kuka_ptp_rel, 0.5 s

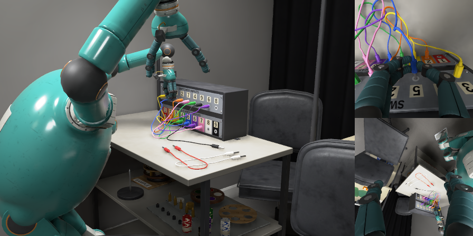R joints 107 129 -28 102 139 -115 -116, 280 -402 392, 25 25 -94, -83 55 -7, 126, tips 0 -75 146, 12 74 147, -12 74 147. L joints 92 92 -45 85 95 -103 -60, 527 458 155, 4 2 -100, -19 98 1, 7, tips 0 13 145, 12 -12 146, -12 -11 146. Torso joints 365. Base. Camera -26 -1320 490, 31 92 -23, 95 -32 0

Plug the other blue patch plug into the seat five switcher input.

R: PTP_REL {A1 -0.29, A2 -0.38, A3 0.29, A4 -0.06, A5 -0.17, A6 0.02, A7 0.24}
L: PTP_REL {A1 2.31, A2 -4.16, A3 -0.77, A4 -7.02, A5 -3.39, A6 -1.30, A7 -3.58}
L: GRIP(0.0)
L: SET_thumb({thumb_x 0.0, thumb_y -6.3, thumb_z -4.4})
L: SET_index({index_x 0.0, index_y 5.6, index_z -3.8})
L: SET_middle({middle_x 0.0, middle_y 5.3, middle_z -3.0})
